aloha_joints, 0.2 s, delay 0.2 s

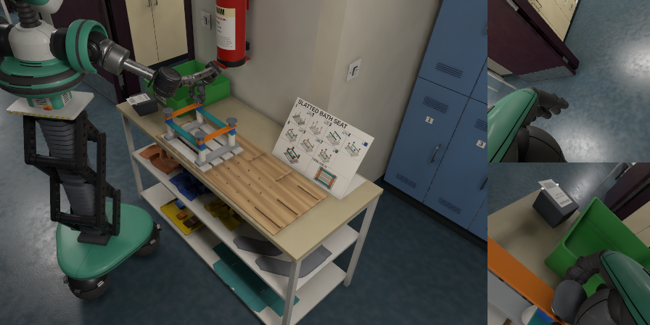R joints -3 63 -1 70 103 -70 -84, 374 -509 175, 0 0 -100, 56 83 0, 47, tips 15 16 124, 24 78 126, 6 78 125, -10 40 66, -21 39 60. L joints 28 121 -54 138 59 -26 54, 328 378 331, 0 0 -100, -100 -1 0, 96, tips 15 12 123, 21 -106 124, 4 -106 125, -13 -107 122, -28 -104 102. Torso joints 419. Base. Camera -1293 -977 1220, 76 10 -65, 15 -99 2
[0.495, 2.114, -0.936, 2.406, 1.025, -0.461, 0.941, 1.00, 0.015, 0.012, 0.123, 0.021, -0.106, 0.124, 0.004, -0.106, 0.125, -0.013, -0.107, 0.122, -0.028, -0.104, 0.102, -0.044, 1.106, -0.019, 1.225, 1.806, -1.229, -1.475, 0.49, 0.015, 0.016, 0.124, 0.024, 0.078, 0.126, 0.006, 0.078, 0.125, -0.010, 0.040, 0.066, -0.021, 0.039, 0.060, 0.419, 0.000, 0.000, 0.000]

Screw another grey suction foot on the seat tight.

[0.495, 2.116, -0.938, 2.406, 1.025, -0.459, 0.940, 1.00, 0.015, 0.012, 0.123, 0.021, -0.106, 0.124, 0.004, -0.106, 0.125, -0.013, -0.107, 0.122, -0.028, -0.104, 0.102, 0.577, 0.949, -0.413, 0.789, 1.544, -1.779, -2.214, 0.50, 0.015, 0.015, 0.124, 0.024, 0.078, 0.126, 0.006, 0.078, 0.125, -0.010, 0.040, 0.066, -0.020, 0.039, 0.060, 0.419, 0.000, 0.000, 0.000]
